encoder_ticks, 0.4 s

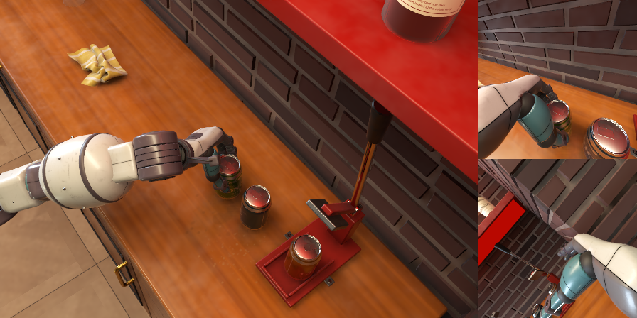R joints 44 31 9 143 34 -63 97, 655 -231 256, 62 78 -10, 79 -62 6, 119, tips 21 -14 152, 30 130 154, 6 130 155. L joints 89 33 -40 96 26 -92 87, 916 206 88, 30 -32 -90, -71 -71 1, 63, tips 21 -13 153, 30 -97 154, 6 -95 154. Torso joints 360. Camera 554 -223 954, 38 42 -82, 79 -61 6
2551,2399,2155,3671,2430,1337,3152,119,21,-14,152,30,130,154,6,130,155,3058,2427,1590,3146,2347,1004,3038,63,21,-13,153,30,-97,154,6,-95,154,360

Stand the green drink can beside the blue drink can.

2551,2399,2155,3671,2430,1336,3152,119,21,-14,152,30,130,154,6,130,155,3071,2438,1608,3166,2365,974,3027,88,21,-1,153,30,-112,154,6,-112,154,360
